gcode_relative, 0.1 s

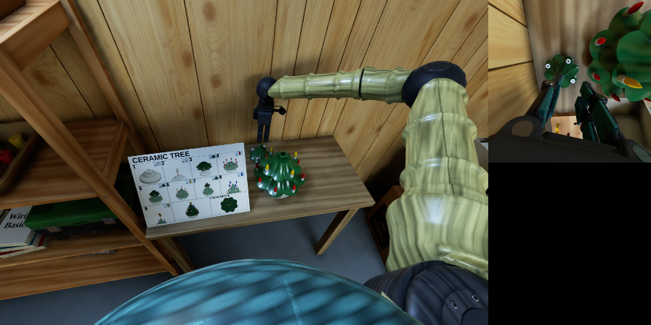R 804 -350 169, -1 1 -100, -88 48 1, 33. Base. Head -19 49. Camera 125 -26 846, 62 -21 -76, -32 -95 0

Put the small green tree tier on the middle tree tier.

G91 G1 X6.0 Y-1.1 Z-6.9 A0.1 B0.1 C1.6 S32.8
